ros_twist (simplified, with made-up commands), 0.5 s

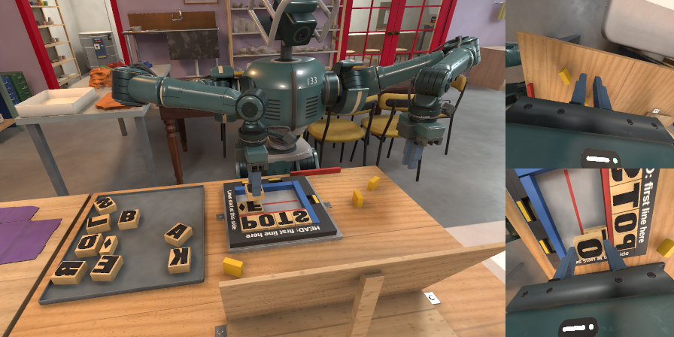R 384 -157 89, 0 0 -100, 100 3 0, 49. L 382 260 115, 0 1 -100, 100 2 0, 14. Base. Camera 978 -230 482, -86 10 -50, 13 99 -2

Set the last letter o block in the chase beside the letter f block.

right_twist: {linear: {x: 0.022, y: 0.072, z: -0.031}, angular: {x: 0.00, y: 0.00, z: -0.02}}
right_gripper: {position: 0.042}
left_twist: {linear: {x: 0.000, y: 0.000, z: 0.000}, angular: {x: 0.00, y: 0.00, z: 0.00}}
left_gripper: {position: 0.014}
cmd_vel: {linear: {x: 0.000, y: 0.000}, angular: {z: 0.000}}
